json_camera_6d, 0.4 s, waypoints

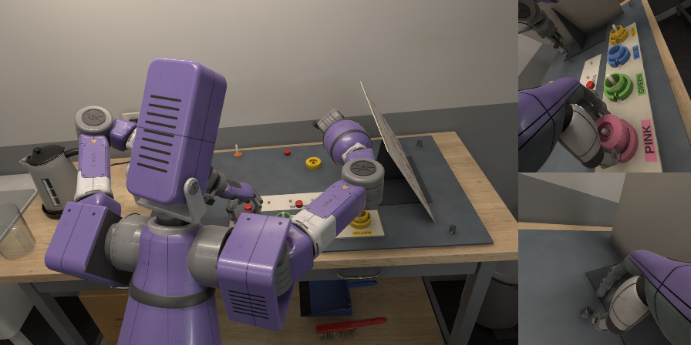R 319 -36 1306, 13 79 60, 84 -41 36, 24, tips 15 27 124, 24 66 125, 6 66 125, -10 40 66. L -40 130 1156, 11 79 60, -92 31 -24, 46, tips 15 -16 124, 24 -77 125, 6 -77 125, -10 -40 60. Base. Camera 855, -12 -79 -59
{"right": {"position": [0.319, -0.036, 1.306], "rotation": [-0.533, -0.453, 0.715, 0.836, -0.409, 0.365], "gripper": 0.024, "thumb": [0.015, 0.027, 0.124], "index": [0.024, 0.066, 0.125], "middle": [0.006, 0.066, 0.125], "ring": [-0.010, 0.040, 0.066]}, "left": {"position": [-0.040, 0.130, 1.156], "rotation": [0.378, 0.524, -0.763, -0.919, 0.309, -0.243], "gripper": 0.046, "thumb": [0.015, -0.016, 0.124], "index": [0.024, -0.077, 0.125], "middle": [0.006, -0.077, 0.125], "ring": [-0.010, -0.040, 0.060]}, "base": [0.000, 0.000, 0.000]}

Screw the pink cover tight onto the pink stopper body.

{"right": {"position": [0.319, -0.036, 1.306], "rotation": [-0.535, -0.453, 0.713, 0.835, -0.411, 0.366], "gripper": 0.024, "thumb": [0.015, 0.027, 0.124], "index": [0.024, 0.065, 0.126], "middle": [0.006, 0.066, 0.125], "ring": [-0.010, 0.040, 0.065]}, "left": {"position": [-0.038, 0.129, 1.156], "rotation": [-0.103, 0.611, -0.785, -0.988, 0.032, 0.154], "gripper": 0.031, "thumb": [0.016, -0.037, 0.120], "index": [0.023, -0.065, 0.123], "middle": [0.006, -0.066, 0.122], "ring": [-0.010, -0.042, 0.057]}, "base": [0.000, 0.000, 0.000]}
